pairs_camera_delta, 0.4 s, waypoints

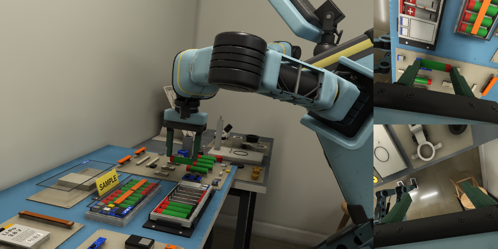R 461 -125 1650, -9 98 18, 40 -13 91, 110. L -12 83 970, -9 98 19, -96 -14 25, 64. Base. Camera 341, 9 -98 -18

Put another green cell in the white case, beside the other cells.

R: position x=+0 y=+0 z=+0 | L: position x=+4 y=+30 z=-151 rotation rx=-0.4 ry=+0.0 rz=-0.2 grip=-5 | base forward=+0 left=+0 turn_left=+0.0
